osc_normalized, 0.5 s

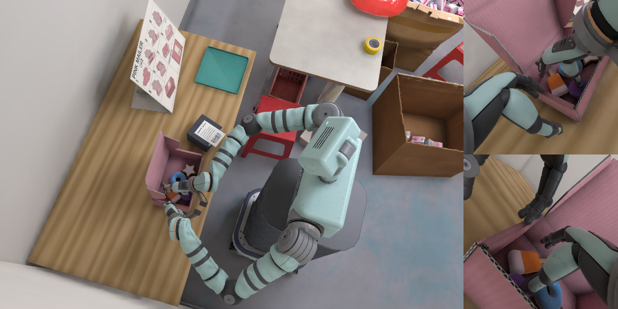R 532 140 847, 20 5 -98, 94 26 20, 81, tips 13 -10 103, 18 87 105, 3 87 105. L 491 216 889, -18 -25 -95, -93 35 9, 60, tips 13 -3 104, 19 -76 105, 3 -75 105. Base. Camera 303 481 2380, 4 -36 -93, -94 -32 8

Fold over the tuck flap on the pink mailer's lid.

[0.068, -0.051, -0.003, 0.000, 0.000, 0.000, -0.99, 0.002, 0.002, -0.001, 0.000, 0.000, 0.000, 0.000, 0.000, 0.000, 0.000, 0.000, 0.000, 0.000, 0.000, 0.000, -0.50, 0.000, 0.000, 0.000, 0.000, 0.000, 0.000, 0.000, 0.000, 0.000, 0.000, 0.000, 0.000]
